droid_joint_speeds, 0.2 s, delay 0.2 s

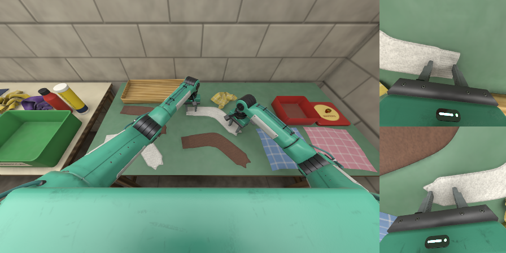R joints 36 37 -43 95 49 -98 92, 579 -274 17, 1 0 -100, 82 57 0, 50. L joints 57 -9 -41 39 29 -90 31, 732 -10 14, 0 0 -100, 0 100 0, 50. Torso joints 681. Base. Head 0 54. Camera 127 -2 662, 58 0 -81, 0 -100 0

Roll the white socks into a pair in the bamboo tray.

[-0.01, 0.00, 0.00, -0.01, -0.01, 0.01, 0.00, 0.54, 0.01, -0.01, 0.00, -0.02, 0.00, 0.01, -0.01, 0.54, -0.001, 0.000, 0.000, 0.00, 0.00, 0.00]
